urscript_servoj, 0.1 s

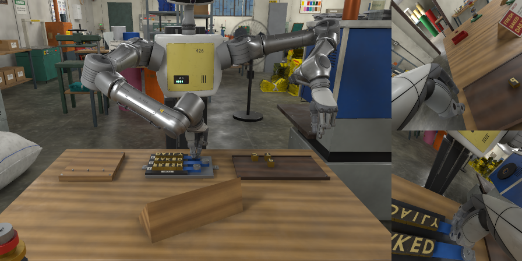R joints 80 37 -93 78 -50 77 70, 513 -38 37, -2 1 -100, -90 44 2, 15, tips 16 35 134, 25 62 134, 8 70 135, -11 47 60. L joints 80 91 -96 126 52 -43 68, 604 371 132, 0 0 -100, -100 9 0, 14, tips 15 -29 134, 16 -73 136, 7 -47 80, -11 -43 71. Torso joints 653. Base. Camera 1478 -184 478, -93 14 -34, 15 99 0
servoj([1.4005, 0.6516, -1.6150, 1.3687, -0.8678, 1.3460, 1.2285]) # right
rq_move(219) # right
set_thumb([0.016, 0.035, 0.134]) # right
set_index([0.025, 0.062, 0.134]) # right
set_middle([0.008, 0.070, 0.135]) # right
set_ring([-0.011, 0.047, 0.060]) # right
servoj([1.3968, 1.5934, -1.6793, 2.1965, 0.9010, -0.7562, 1.1788]) # left
rq_move(220) # left
set_thumb([0.015, -0.029, 0.134]) # left
set_index([0.016, -0.073, 0.136]) # left
set_middle([0.007, -0.047, 0.080]) # left
set_ring([-0.011, -0.043, 0.071]) # left
set_torso([0.653])
set_base([0.000, 0.000, 0.0000])

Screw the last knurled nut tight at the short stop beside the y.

servoj([1.4037, 0.6453, -1.6147, 1.3613, -0.8637, 1.3447, 1.2355]) # right
rq_move(254) # right
set_thumb([0.020, 0.073, 0.115]) # right
set_index([0.022, 0.049, 0.128]) # right
set_middle([0.006, 0.046, 0.124]) # right
servoj([1.3962, 1.5932, -1.6797, 2.1944, 0.9018, -0.7543, 1.1773]) # left
set_index([0.016, -0.072, 0.136]) # left
set_ring([-0.011, -0.043, 0.072]) # left
